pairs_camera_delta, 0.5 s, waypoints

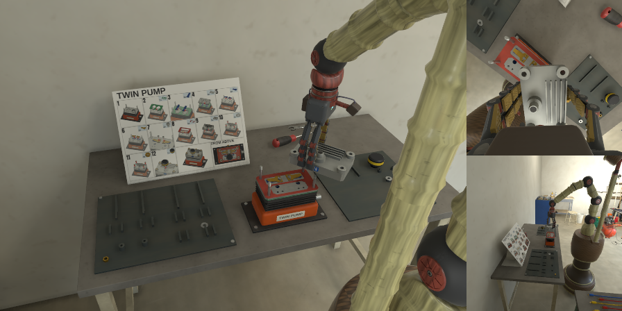R 222 -6 1005, 0 80 60, 53 -51 68, 96. Base. Camera 1582, 0 -81 -59

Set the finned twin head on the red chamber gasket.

position x=-68 y=+7 z=-23 rotation rx=-0.3 ry=-27.2 rz=-20.4 grip=-15 | base forward=+0 left=+0 turn_left=+0.0
